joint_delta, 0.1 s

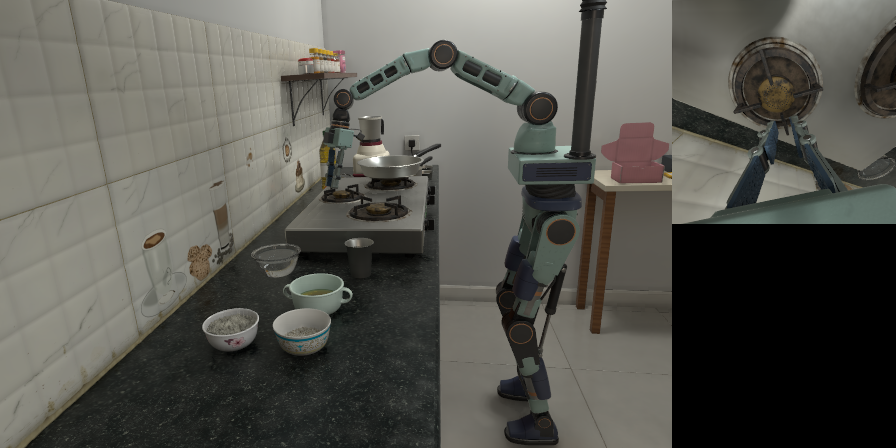R joints -5 54 6 62 4 53 -39, 712 143 162, 17 17 -97, -71 70 0, 24. Torso joints 445. Base. Camera 330 1712 501, 22 -93 -29, -97 -22 -6

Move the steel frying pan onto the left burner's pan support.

R497468497477497559515516 B500500500
